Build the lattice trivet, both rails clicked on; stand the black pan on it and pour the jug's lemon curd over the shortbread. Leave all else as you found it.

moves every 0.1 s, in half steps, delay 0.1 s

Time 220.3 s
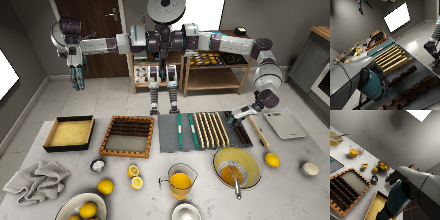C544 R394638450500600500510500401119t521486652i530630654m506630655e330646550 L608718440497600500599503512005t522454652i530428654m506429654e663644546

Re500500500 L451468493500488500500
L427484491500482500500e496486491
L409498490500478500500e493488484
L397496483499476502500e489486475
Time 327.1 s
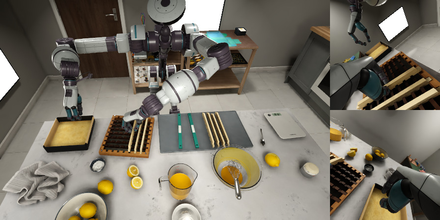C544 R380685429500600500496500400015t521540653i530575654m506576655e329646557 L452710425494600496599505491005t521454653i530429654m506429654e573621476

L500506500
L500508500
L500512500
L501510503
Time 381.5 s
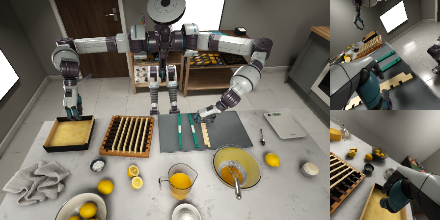C544 R380685429500600500496500400015t521540653i530575654m506576655e329646557 L562724449500600499600500508022t524471633i525412635m508446593e656638532

L499510502499502502500
L499514502
L500514500
L500512500
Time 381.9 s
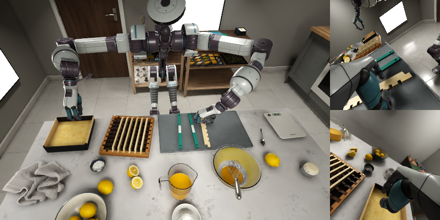C544 R380685429500600500496500400015t521540653i530575654m506576655e329646557 L562727449499600498600501507022t524471633i525412635m508446593e656639532

L500510500e497498496
hold
hold
L501502503
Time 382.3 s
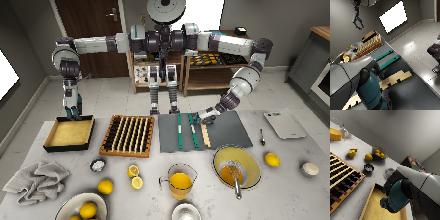C544 R380685429500600500496500400015t521540653i530575654m506576655e329646557 L562728449499600498600501507022t524471633i525412635m508446593e655639531

hold
L500500500
hold
Lt500497500i500503500
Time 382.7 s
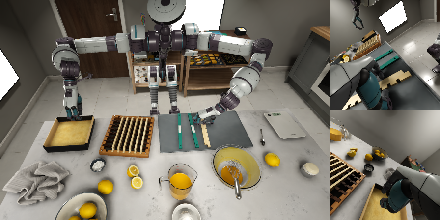C544 R380685429500600500496500400015t521540653i530575654m506576655e329646557 L562728449499600498600501507022t524471633i525412635m508446593e655639531

Lt500495500i500504500
Li501504500
Li501504500
Li501504500
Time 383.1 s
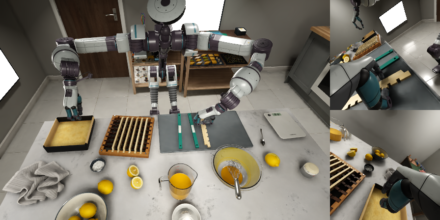C544 R380685429500600500496500400015t521540653i530575654m506576655e329646557 L562728449499600498600501507016t524467633i526416635m508446593e655639531

Lt500503500i499500500
Lt500496498i500505498m500500498
Lt501487495i502512495m500501496
Lt502482493i503517492
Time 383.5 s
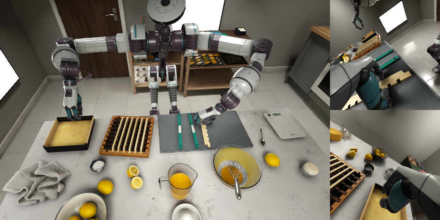C544 R380685429500600500496500400015t521540653i530575654m506576655e329646557 L562728449499600498600501507014t524466632i526419634m508446592e655639531

Lt502485494i503515493m500500496
Lt502484494i503517493m500500496
Li503516493m500500496
L500498500t501486495i503515494m500500496
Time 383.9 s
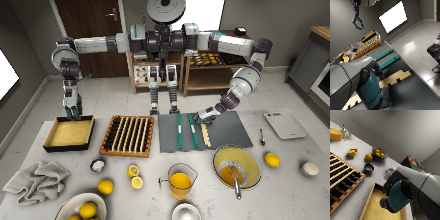C544 R380685429500600500496500400015t521540653i530575654m506576655e329646557 L562728449499600498600501507012t525465633i526419635m508446586e655639531

L500494500t501487495i502514494m500500496
L500480500t501488495i502513494m500500496
L500458500t500489496i501512495m500500497
L500444500t500490496i502511495m500499497
